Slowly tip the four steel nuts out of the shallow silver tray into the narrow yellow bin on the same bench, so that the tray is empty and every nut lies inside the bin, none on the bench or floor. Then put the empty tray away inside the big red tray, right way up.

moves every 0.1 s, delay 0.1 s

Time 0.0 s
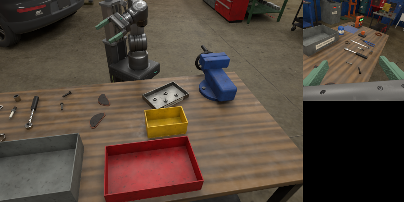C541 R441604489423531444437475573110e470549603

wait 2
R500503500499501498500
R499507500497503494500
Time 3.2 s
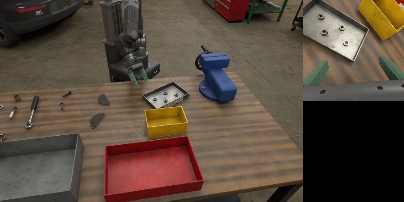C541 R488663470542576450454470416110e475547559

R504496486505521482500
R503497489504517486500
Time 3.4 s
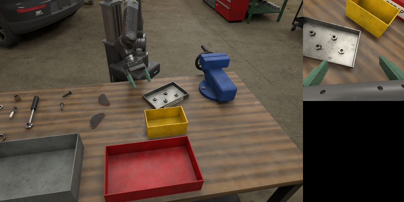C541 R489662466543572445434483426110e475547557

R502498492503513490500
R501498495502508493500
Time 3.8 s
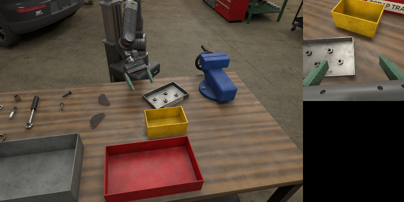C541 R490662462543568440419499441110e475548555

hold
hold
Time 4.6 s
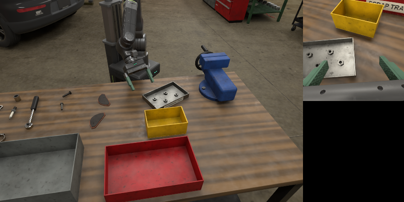C541 R490661462543567440419500442110e475547555

R501501499500500500460
R502504497500500500460
R506509494500500500460
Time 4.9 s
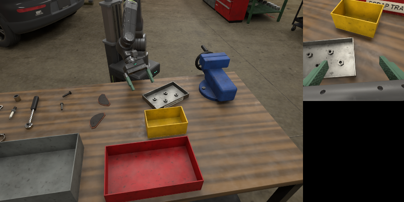C541 R490661462543567440419500442110e475548555

R509513490499500500460
R511516487499500500460
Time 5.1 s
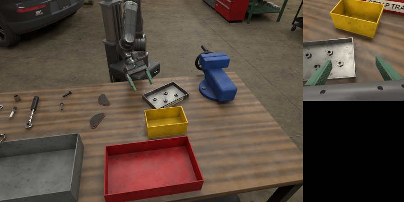C541 R491663461543567440419500442083e475548552

R511518487500500500470
R512519487
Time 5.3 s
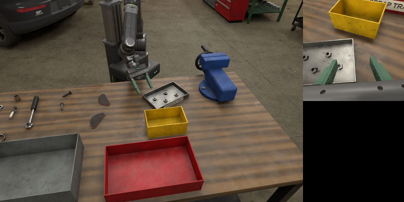C541 R493667458543567439419500442058e475550546

R512518486
R512518485
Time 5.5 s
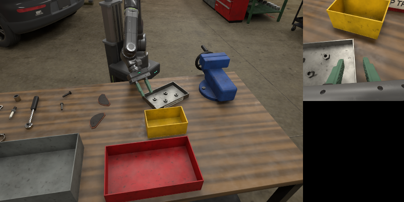C541 R496672454543567440419500442040e476553537

R512517486
R510515487
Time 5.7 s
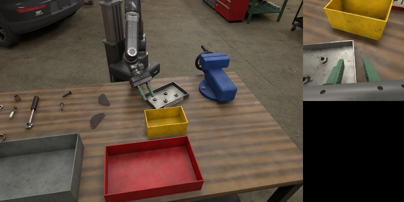C541 R498675451543567440419500442040e476554534

R509513489
R507510491
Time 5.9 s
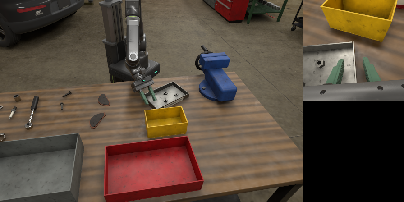C541 R501679448543567440419500442040e477557527

R506508493
R504504496
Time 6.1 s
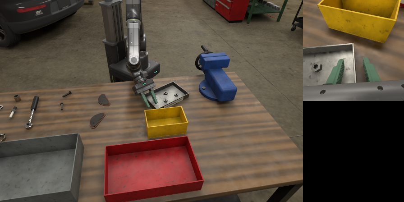C541 R502681446543567440419500442040e477558525

R502502498
hold
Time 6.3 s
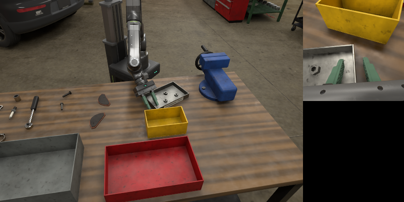C541 R503683445543567440419500442040e478559524

hold
R500499501500500500460
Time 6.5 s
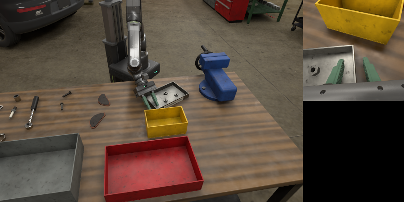C541 R503683444543567440419500442040e478559523

hold
hold
hold
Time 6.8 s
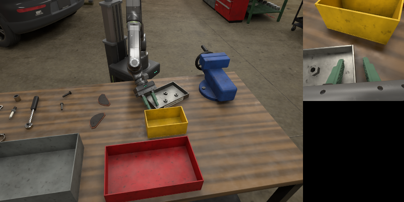C541 R503683444543567440419500442040e478559523

hold
hold
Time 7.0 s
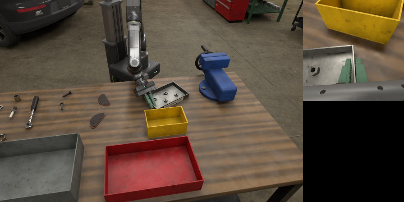C541 R503683444543567440419500442004e478559523

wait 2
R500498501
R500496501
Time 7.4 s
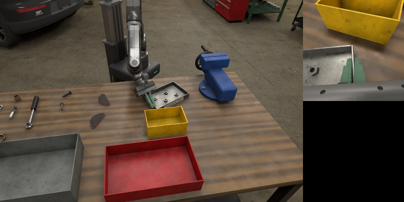C541 R503683444543567440419500442004e478559523

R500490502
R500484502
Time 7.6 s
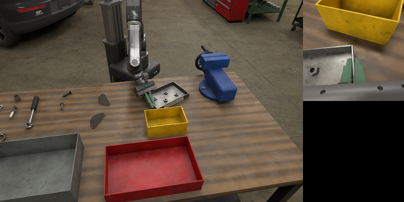C541 R503682444543567439419499442004e478559524

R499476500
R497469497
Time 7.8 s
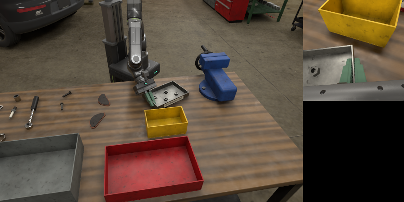C541 R503678444543567439419500442006e478557527

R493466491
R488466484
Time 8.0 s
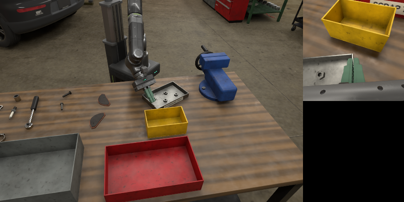C541 R502671443543567440419500442000e479555532

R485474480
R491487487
